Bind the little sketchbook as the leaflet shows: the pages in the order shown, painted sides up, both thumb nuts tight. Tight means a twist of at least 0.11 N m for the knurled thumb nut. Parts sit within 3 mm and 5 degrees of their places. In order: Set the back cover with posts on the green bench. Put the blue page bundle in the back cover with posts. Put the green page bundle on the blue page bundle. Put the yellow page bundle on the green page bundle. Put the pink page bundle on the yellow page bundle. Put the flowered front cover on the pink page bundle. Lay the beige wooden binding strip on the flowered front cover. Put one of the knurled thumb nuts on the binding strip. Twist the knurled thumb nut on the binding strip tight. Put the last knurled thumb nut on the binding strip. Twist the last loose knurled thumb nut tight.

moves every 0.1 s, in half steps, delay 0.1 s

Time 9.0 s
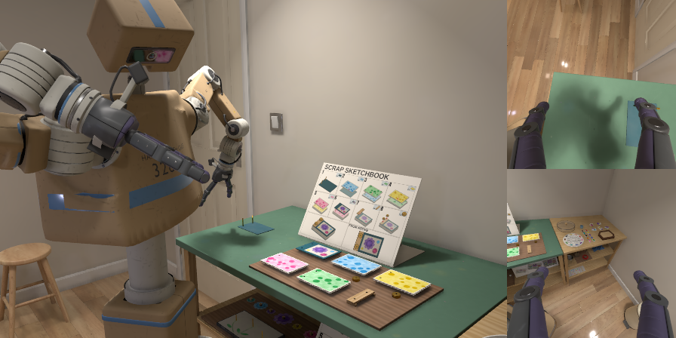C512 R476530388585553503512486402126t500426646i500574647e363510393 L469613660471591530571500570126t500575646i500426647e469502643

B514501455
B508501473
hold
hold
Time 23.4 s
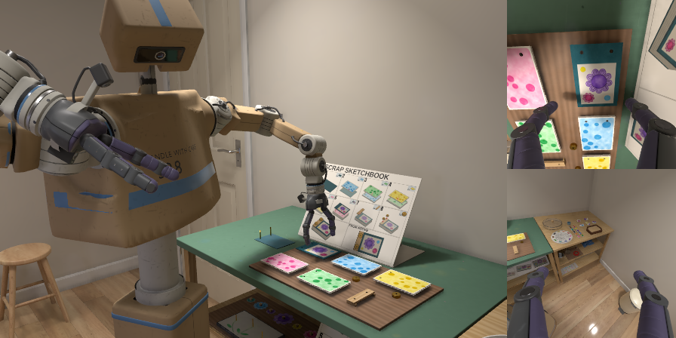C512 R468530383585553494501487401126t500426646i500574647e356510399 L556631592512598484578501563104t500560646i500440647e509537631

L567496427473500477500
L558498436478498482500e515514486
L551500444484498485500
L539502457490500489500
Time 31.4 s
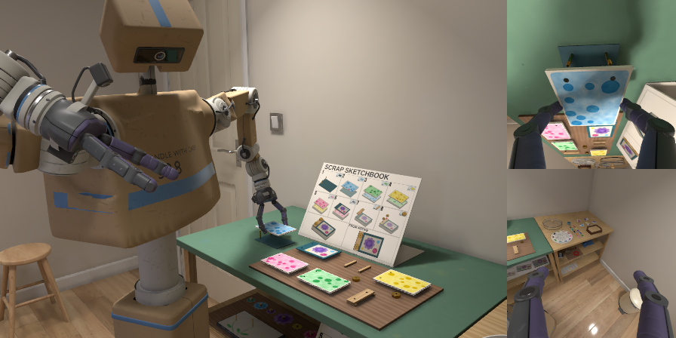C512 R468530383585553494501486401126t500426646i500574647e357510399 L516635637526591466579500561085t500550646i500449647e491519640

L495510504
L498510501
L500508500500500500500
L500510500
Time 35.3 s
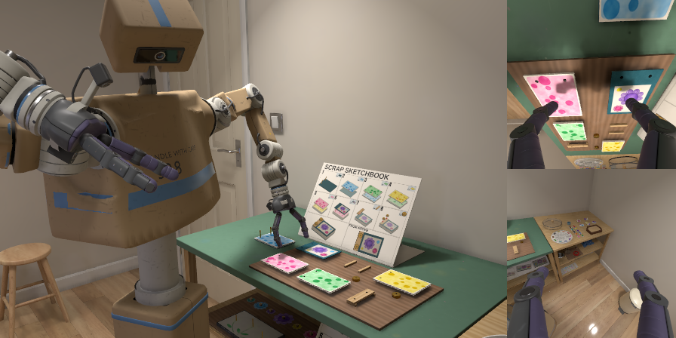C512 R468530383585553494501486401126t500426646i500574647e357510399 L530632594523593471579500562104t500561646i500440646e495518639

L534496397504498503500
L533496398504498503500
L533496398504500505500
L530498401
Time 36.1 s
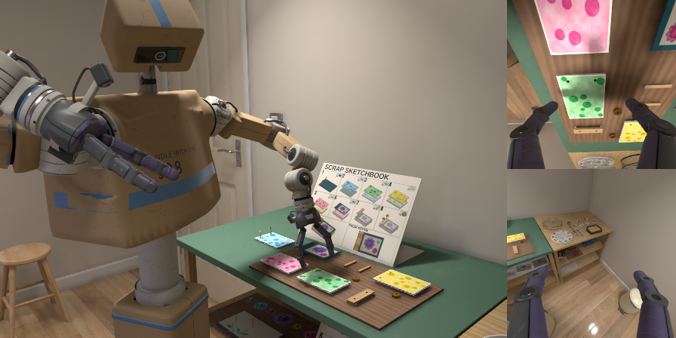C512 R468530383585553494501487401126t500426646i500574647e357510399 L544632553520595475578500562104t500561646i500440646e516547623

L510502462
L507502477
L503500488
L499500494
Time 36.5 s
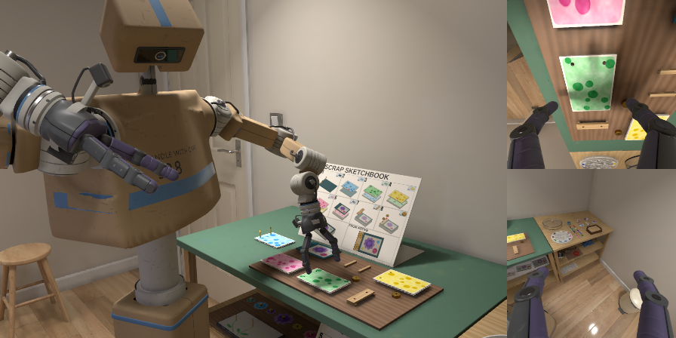C512 R468530383585553494501487401126t500426646i500574647e356510399 L546632546519595476578501562104t500561646i500440646e521552614

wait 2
L499498503
hold
L498506501
L496516502
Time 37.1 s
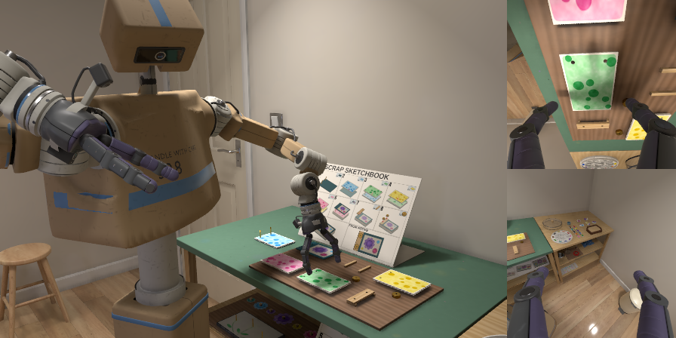C512 R468530383585553494501487401126t500426646i500574647e356510399 L546633545519595476578500563104t500561646i500440646e522553613

L496530502
L496538502
L496538502499500498500
L499530503
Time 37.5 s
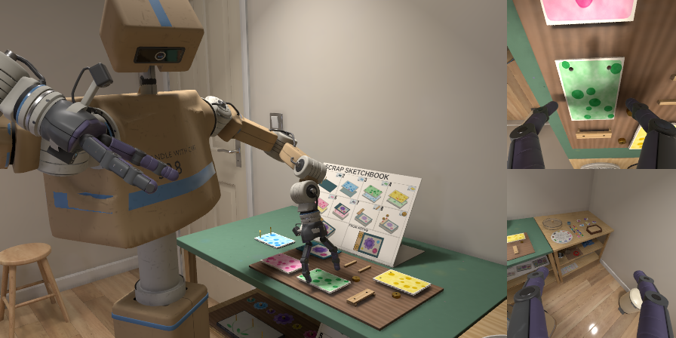C512 R468530383585553494501487401126t500426646i500574647e356510399 L546640545519595476578501562104t500561646i500440646e521556613

L499518503
L498508501
hold
L498500501
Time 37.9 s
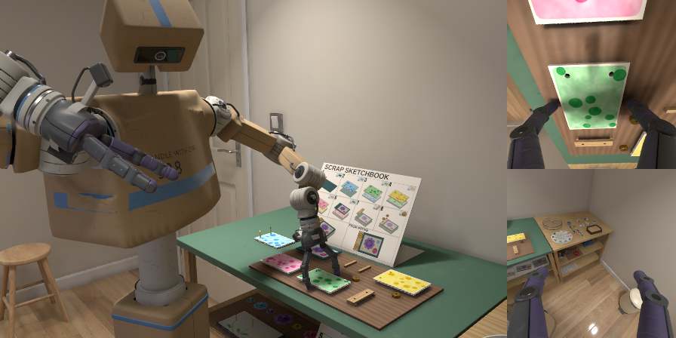C512 R468530383585553494501487401126t500426646i500574647e356510399 L546644545519595476578500563104t500561646i500440646e519558613

Lt500493500i500507500
Lt500495501i500503501
Lt500494500i500509501
Lt500493500i500505500
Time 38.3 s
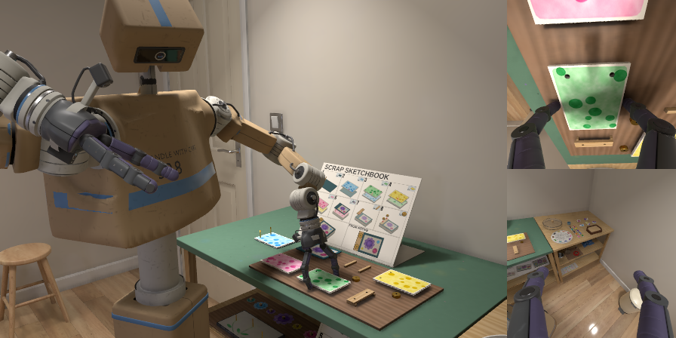C512 R468530383585553494501487401126t500426646i500574647e356510399 L546644545519595476578500563094t500555647i500445647e519558613

Lt500493500
Lt500500499i500504500
Lt500502500i500506500
Lt500497501i500513501
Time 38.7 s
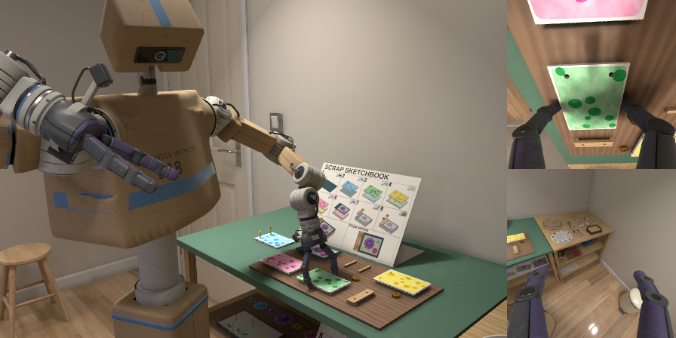C512 R468530383585553494501487401126t500426646i500574647e356510399 L546644545519595476578500563088t500553646i500448647e519558613

Lt500490501i500517500
Li500515500
Lt500486500i500518499
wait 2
L498494501
L497488504
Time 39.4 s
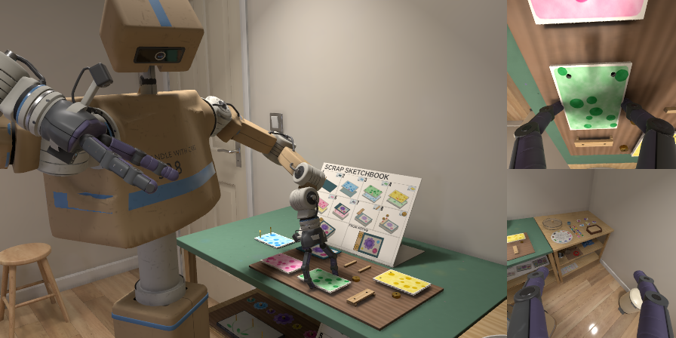C512 R468530383585553494501487401126t500426646i500574647e356510399 L546644545519595476578500563085t500552646i500451647e519558613

L496474511
L494462521
L487454537
L482450555
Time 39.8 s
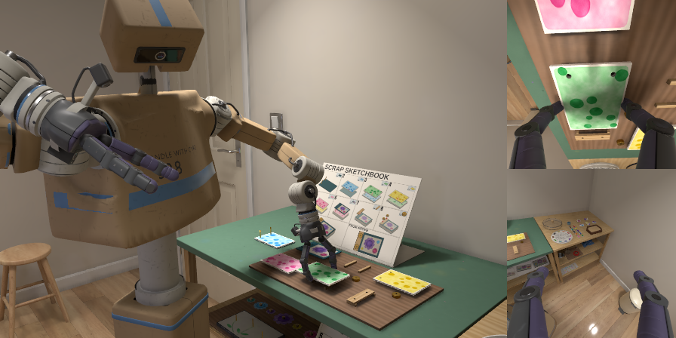C512 R468530383585553494501487401126t500426646i500574647e356510399 L545638548520595475578500563085t500552646i500451647e519555615

L476462574
L471474587
L470486599
L467494607500502500500
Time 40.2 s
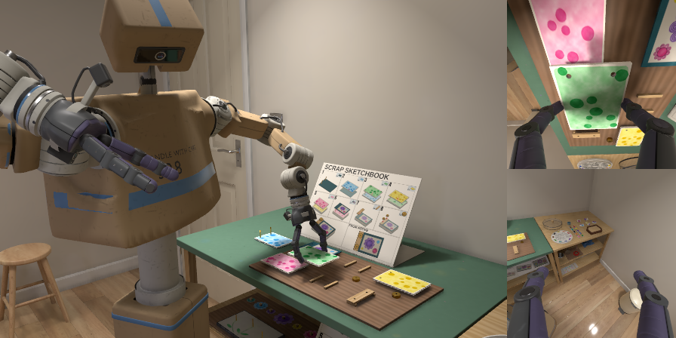C512 R468530383585553494501487401126t500426646i500574647e356510399 L539631567520595476578500563085t500552646i500451647e509540631

L466498608
L466498608
L466496610
L465496610
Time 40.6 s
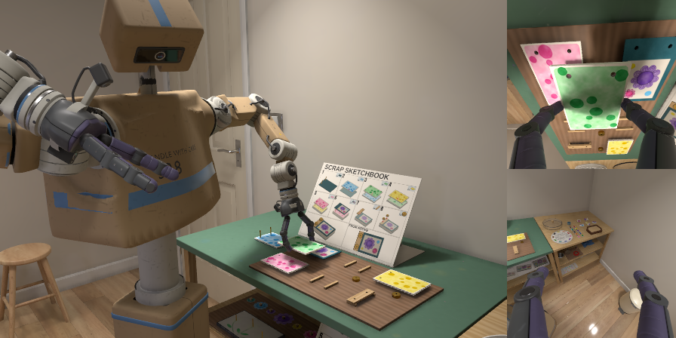C512 R468530383585553494501487401126t500426646i500574647e357510399 L533631587519595476579500562085t500552646i500451647e500527637

L464498609
L466498608500502500500e471454505
L466498610e473466504
L467498605
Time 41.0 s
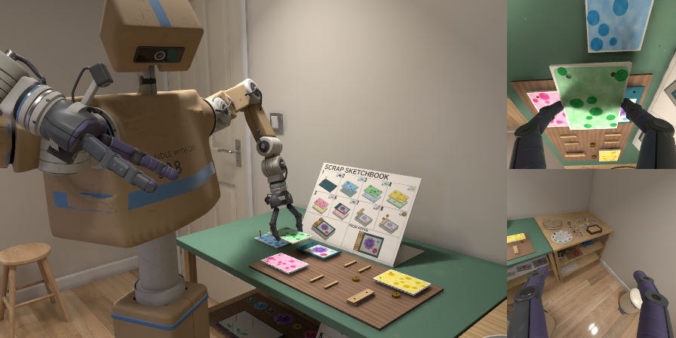C512 R468530383585553494501487401126t500426646i500574647e356510399 L525631613519595475579500561085t500552646i500451647e491512639

L468500595
L473502586
L478506569
L481508553
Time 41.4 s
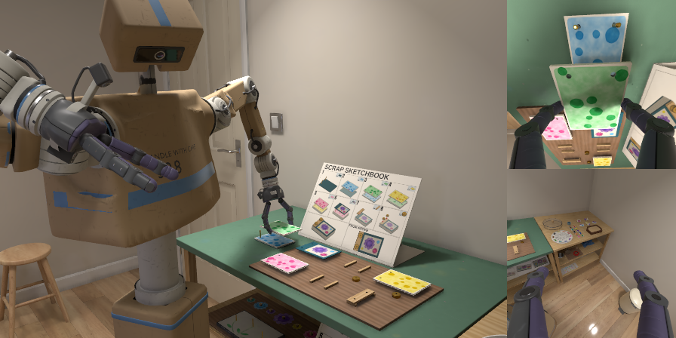C512 R468530383585553494501487401126t500426646i500574647e356510399 L520632629519595475579500561085t500552646i500451647e490511639

L489506532
L494504519
hold
L496498502
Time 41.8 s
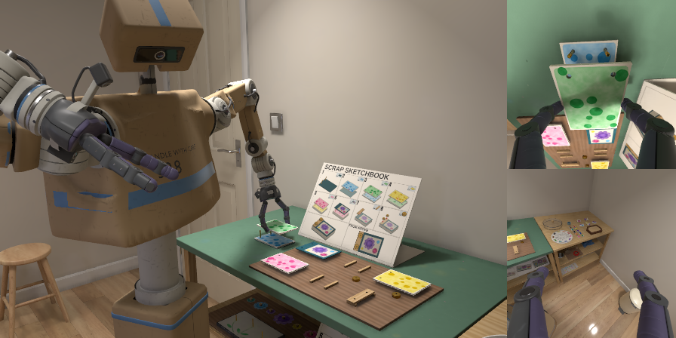C512 R468530383585553494501486401126t500426646i500574647e356510399 L518633636519595475579500561085t500552646i500451647e490512640

hold
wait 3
L501498497
hold
hold
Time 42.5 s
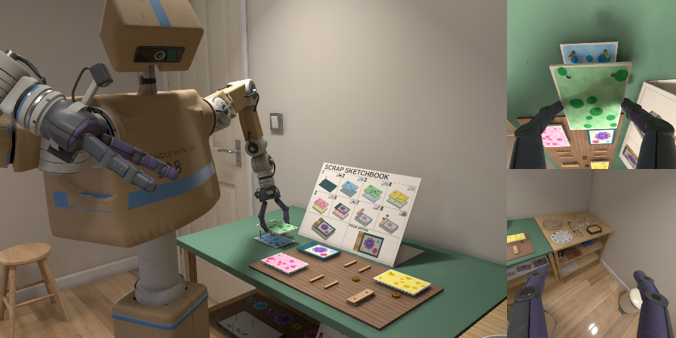C512 R468530383585553494501486401126t500426646i500574647e356510399 L518633636519595476579500561085t500552646i500451647e490512640

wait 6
L498498501
L496502502
L494506505
L491508509
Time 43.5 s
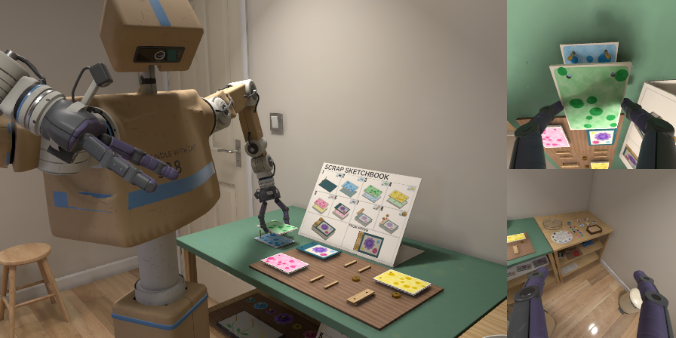C512 R468530383585553494501486401126t500426646i500574647e356510399 L517634636519595475579500561085t500552646i500451647e490513640

L489510510
L490512507
L492510506
L495508504
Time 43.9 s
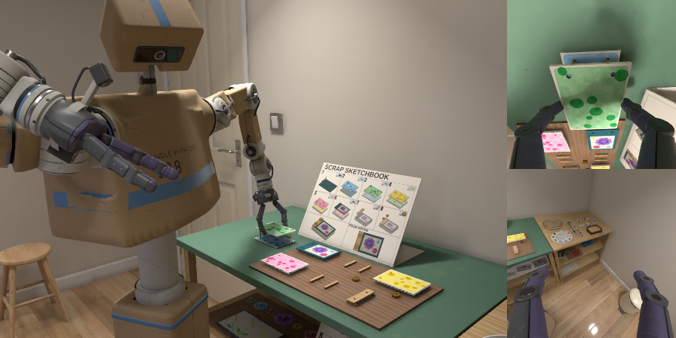C512 R468530383585553494501486401126t500426646i500574647e356510399 L515637638519595475579500561085t500552646i500451647e491515640

L498508501
L499510498
L500510500
L500512500
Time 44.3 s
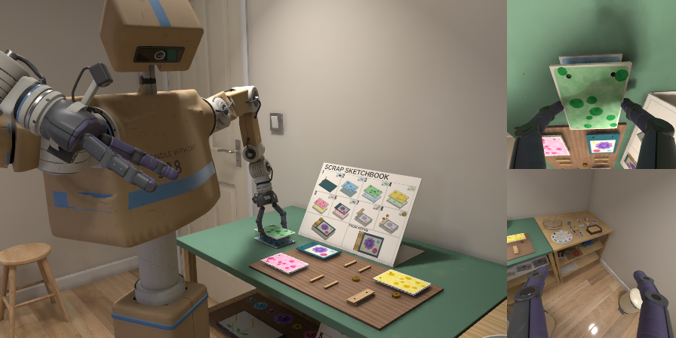C512 R468530383585553494501486401126t500426646i500574647e356510399 L515639638519595475579500561085t500552646i500451647e492518640

L499514498
L499518498
L497518499
L500516500
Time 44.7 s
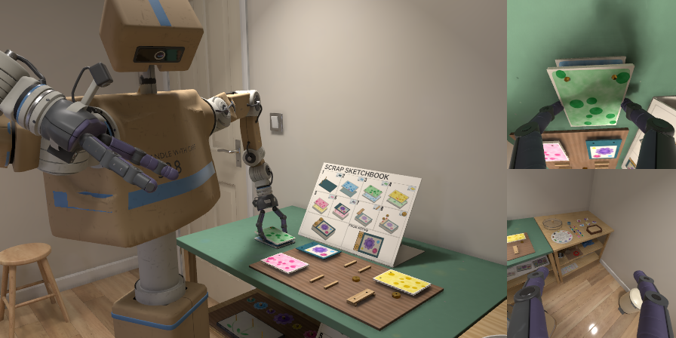C512 R468530383585553494501486401126t500426646i500574647e356510399 L515643638519595475579500561085t500552646i500451647e493521640

L500512500
L499506498
L499502498
hold
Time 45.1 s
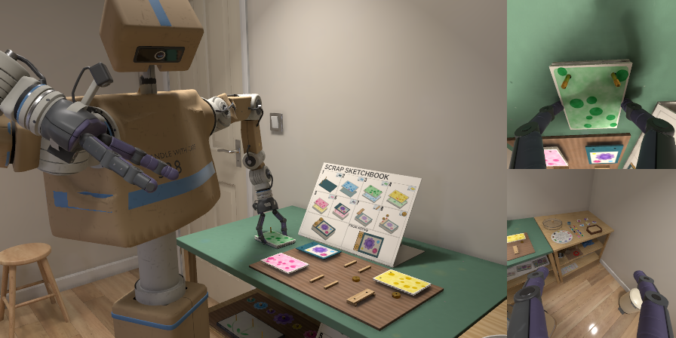C512 R468530383585553494501486401126t500426646i500574647e356510399 L515646638519595475579500561085t500552646i500451647e494524640

hold
hold
L498496501t500493500i500509500
Lt500499500i500500501
L500496500t500502500i500498500
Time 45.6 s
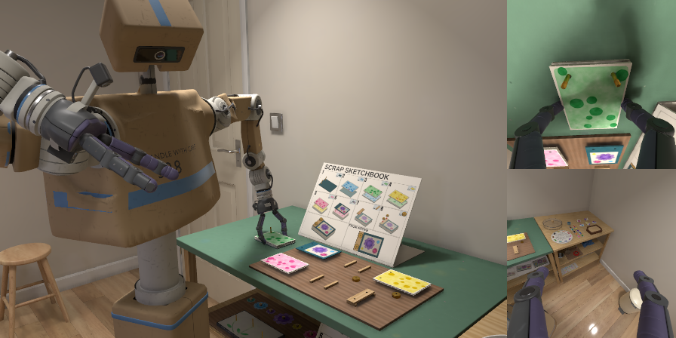C512 R468530383585553494501486401126t500426646i500574647e356510399 L515646638519595475579500561085t500552646i500451647e494524640

L499494498t500504500i500496500
Lt500509500i500491500
hold
Lt500504499i500494499
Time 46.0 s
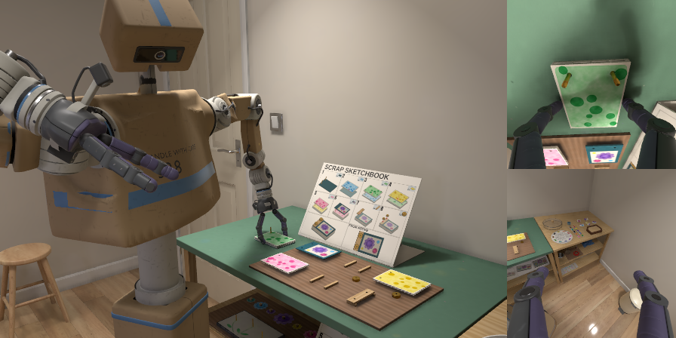C512 R468530383585553494501486401126t500426646i500574647e356510399 L515645638519595476579500561095t500557646i500446647e494524640

L500498500
Lt500499500
L499490498
L499480498
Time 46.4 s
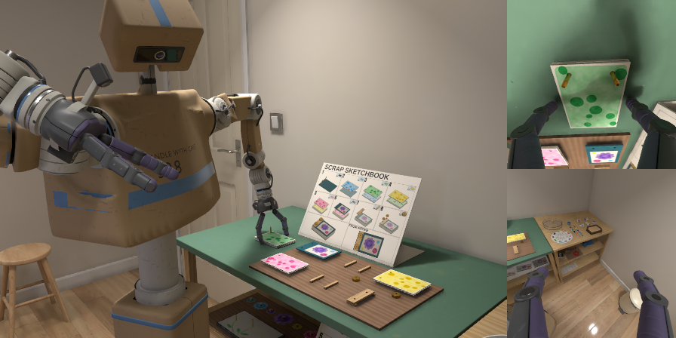C512 R468530383585553494501486401126t500426646i500574647e356510399 L515645638519595475579500561104t500561646i500440646e494523640

L504466494
L510456488
L521454474
L534456459497500499500
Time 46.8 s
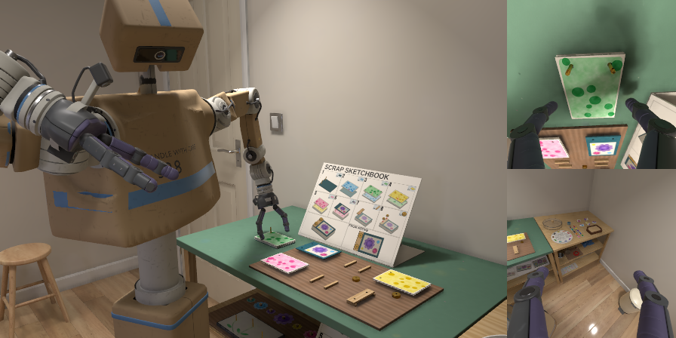C512 R468530383585553494501486401126t500426646i500574647e356510399 L516639637519595476579500561104t500561646i500440646e492518640

L550466442
L559478429497500499500
L564490422
L567496419497500499500
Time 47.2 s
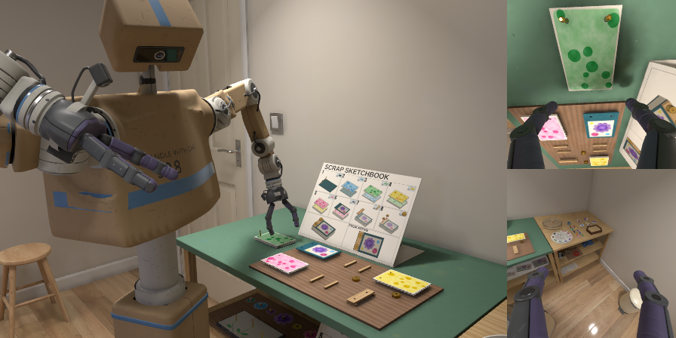C512 R468530383585553494501486401126t500426646i500574647e356510399 L526633626520595475579500561104t500561646i500440646e491513639

L567498419496500497500
L569496418
L569496418498500496500
L569496418
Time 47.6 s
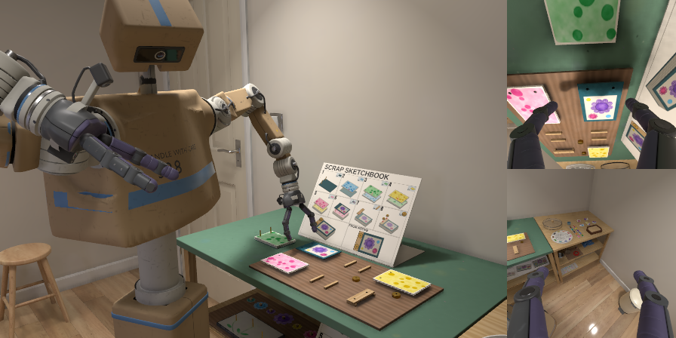C512 R468530383585553494501486401126t500426646i500574647e356510399 L540632609521594473579500561104t500561646i500440646e496520639

L569498418497498499500
L568498420497498499500
L569496418496500497500
L566496421498500496500
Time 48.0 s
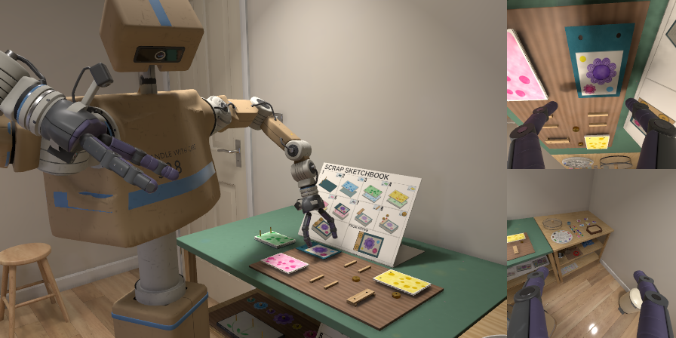C512 R468530383585553494501487401126t500426646i500574647e356510399 L555632592522593471578500562104t500561646i500440646e503532635

L567496419498500496500
L567496419e554544447
L567496419498500496500
L566496421498498496500
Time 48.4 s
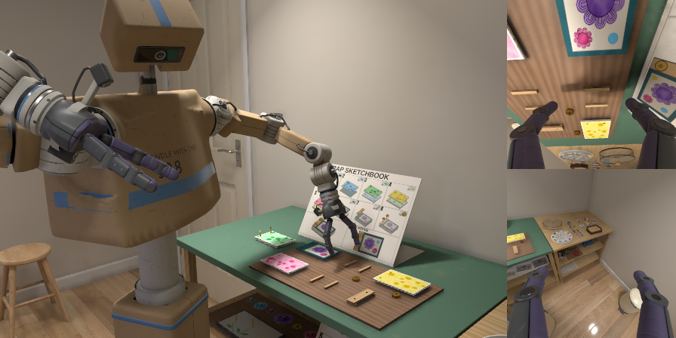C512 R468530383585553494501486401126t500426646i500574647e357510399 L571632572524592469579500562104t500561646i500440646e517545623

L565498419
L567496419498498496500
L566496421
L563496427498500496500
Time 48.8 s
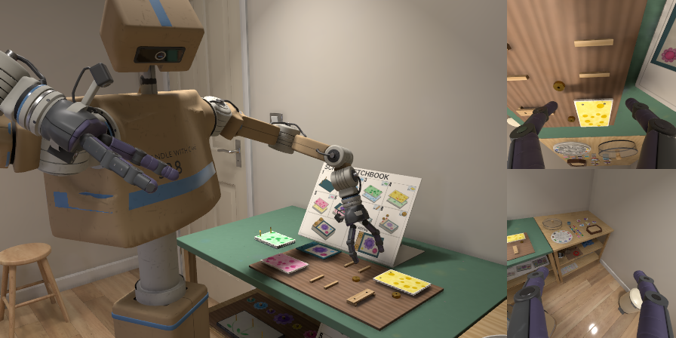C512 R468530383585553494501487401126t500426646i500574647e356510399 L584632557525591468578500562104t500561646i500440646e525550610

L554498434
L546500444
L535502458499498498500
L525502470
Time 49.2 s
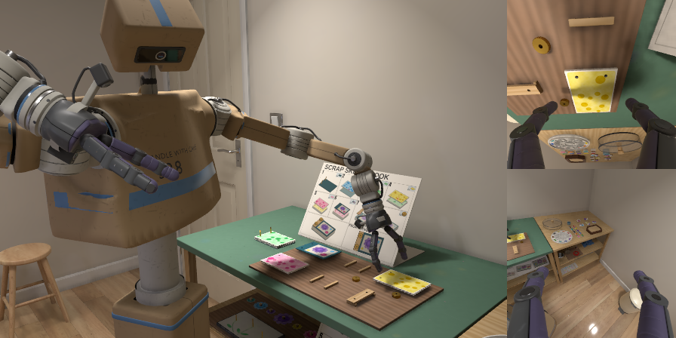C512 R468530383585553494501487401126t500426646i500574647e356510399 L596632543526591467578500562104t500561646i500440646e533552592

L515500481
L508498489
hold
hold
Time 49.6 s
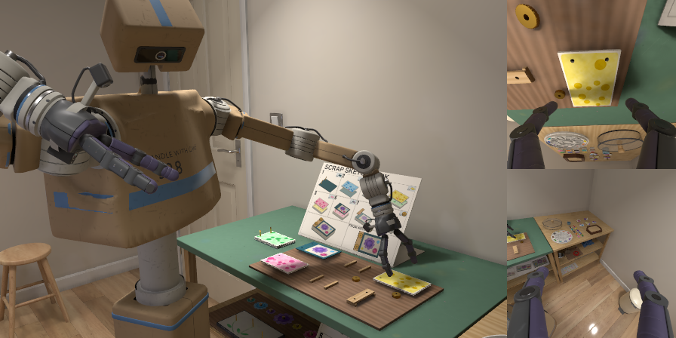C512 R468530383585553494501487401126t500426646i500574647e356510399 L601633538526591467578500563104t500561646i500440646e536551584

hold
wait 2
L497498504
L495498504
hold
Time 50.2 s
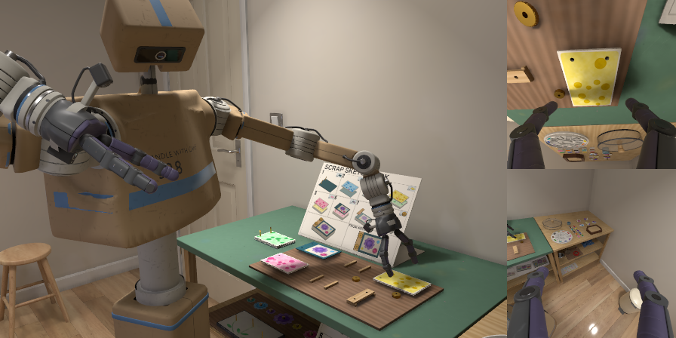C512 R468530383585553494501487401126t500426646i500574647e356510399 L601633538527591467578500563104t500561646i500440646e536551584

L497498504
hold
hold
L498506501
L496516502
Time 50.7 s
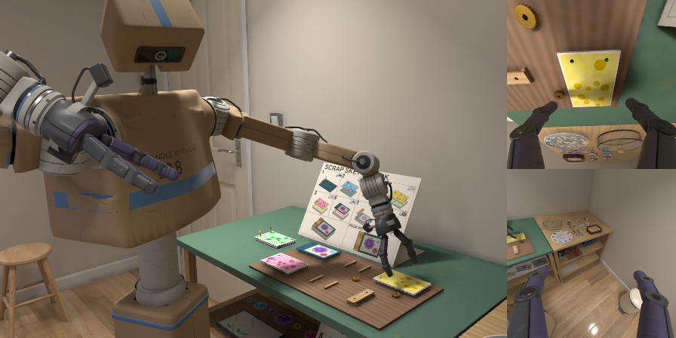C512 R468530383585553494501487401126t500426646i500574647e356510399 L600633539527591467578500563104t500561646i500440646e535552584

L495530504
L497538504
L497536504
L499526503
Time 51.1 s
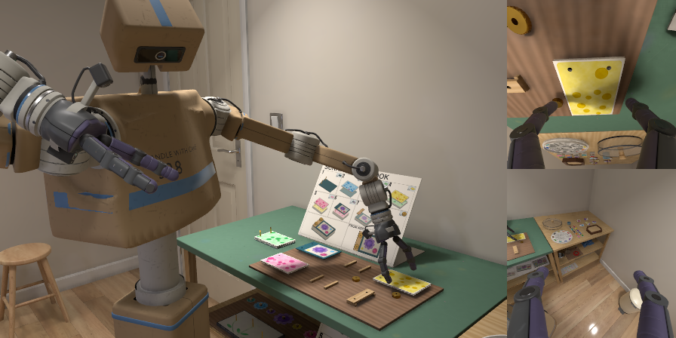C512 R468530383585553494501487401126t500426646i500574647e356510399 L600640539526591467578500563104t500561646i500440646e535555580

L496518502
L496510502
hold
L498498501
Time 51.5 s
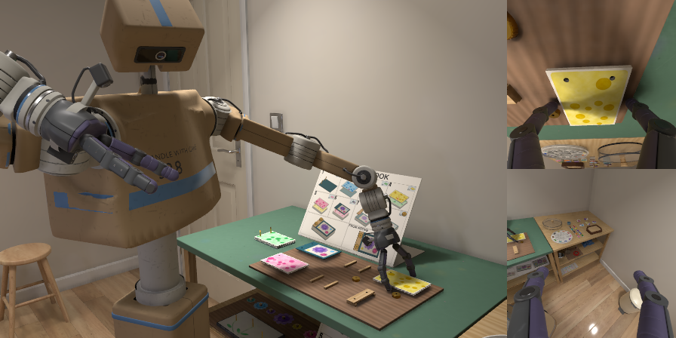C512 R468530383585553494501487401126t500426646i500574647e356510399 L600644539526591467578500563104t500561646i500440646e535556578

hold
Lt500488500i500513500
hold
Li500506500
Lt500502500i500501500
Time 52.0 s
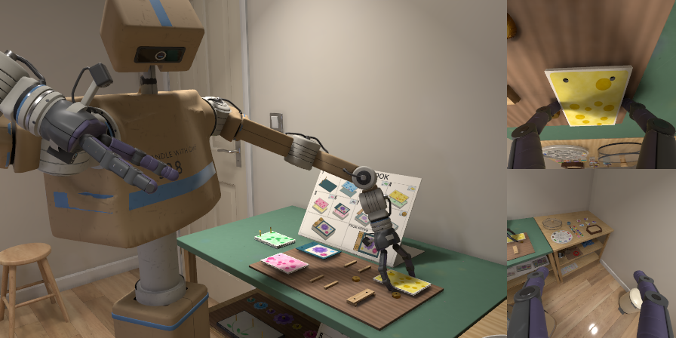C512 R468530383585553494501487401126t500426646i500574647e356510399 L600644539527591467578500563088t500552646i500448646e535556578

Lt500502501i500508501
Lt500497501i500516501
Lt500492501i500519500
Lt500491500
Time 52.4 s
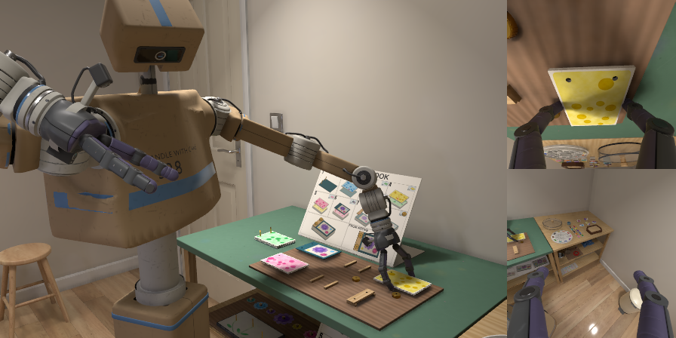C512 R468530383585553494501487401126t500426646i500574647e356510399 L600644539527591467578500563085t500554647i500452647e535556578

Lt500487499i500519498
hold
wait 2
L497494504
L497488504
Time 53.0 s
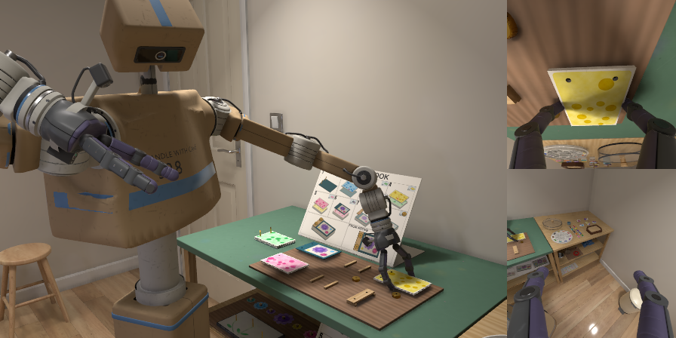C512 R468530383585553494501487401126t500426646i500574647e356510399 L600644539526591467578500563085t500553646i500452647e535556578

L493474508
L485462516
L473454531
L461450543500502500500
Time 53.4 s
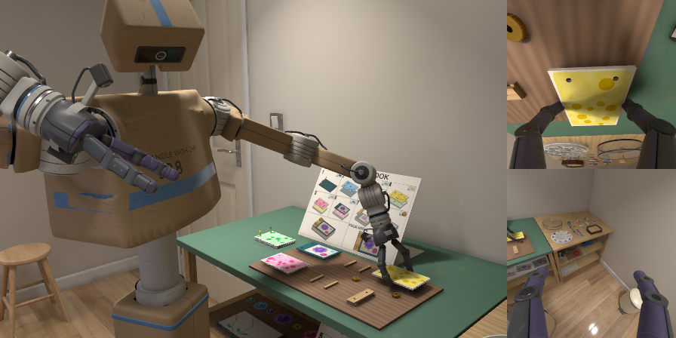C512 R468530383585553494501487401126t500426646i500574647e356510399 L599640541527591467578500563085t500553646i500452647e534555585

L448460558
L438472570
L430486581
L429494583
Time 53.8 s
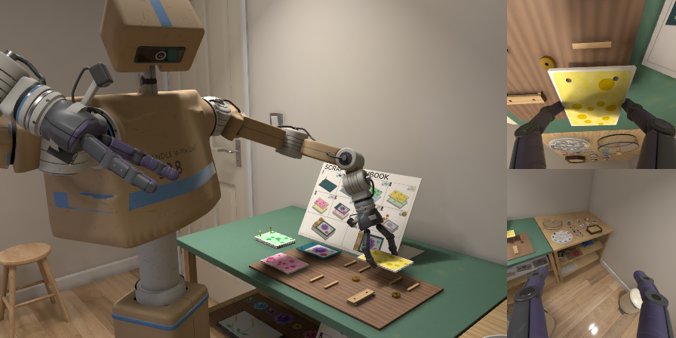C512 R468530383585553494501487401126t500426646i500574647e356510399 L589632552527591468578499563085t500553646i500452647e528552605

L426496585
L423498589
L426498585498502501500
L427498584
